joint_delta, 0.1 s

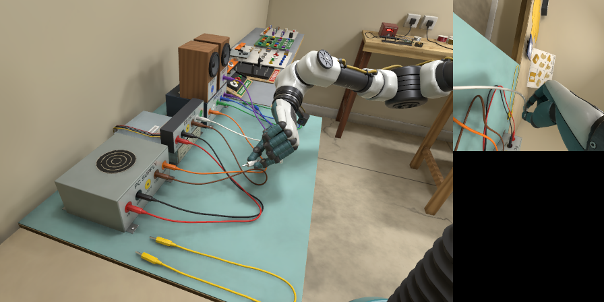R joints 12 49 101 102 -61 -118, 529 -305 109, 80 22 -56, -21 97 7, 0, tips 13 38 125, 16 59 126, 7 45 64, -10 43 57, -22 42 52. Torso joints 338. Base. Camera 715 126 464, -21 -78 -59, -97 22 6

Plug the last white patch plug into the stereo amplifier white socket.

R501499500498499500500t502510497i501491497m500500500r500500500l501499500 B484474500
